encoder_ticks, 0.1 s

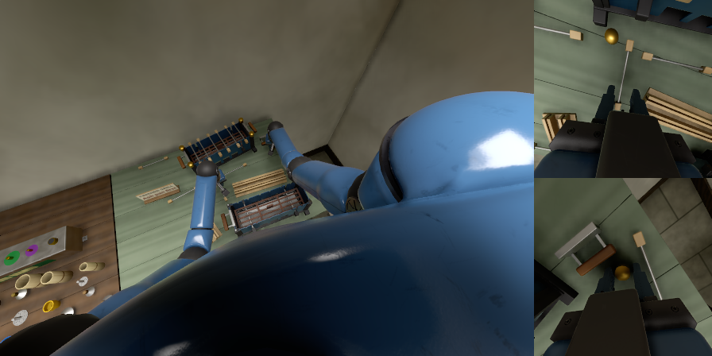R joints 10 31 43 -5 -60 21, 636 -329 18, 23 -12 -97, -49 -87 -1, 36. L joints -24 11 85 -5 -87 31, 507 47 76, 17 2 -99, 13 -99 0, 30. Torso joints 785. Base. Camera 86 -26 890, 39 -18 -90, -42 -91 0
2160,2397,2542,1991,1365,2290,36,1774,2173,3014,1990,1053,2403,30,785,0,0,2048

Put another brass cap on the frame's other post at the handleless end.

2159,2394,2549,1989,1361,2289,0,1774,2173,3014,1990,1053,2403,30,785,0,0,2048
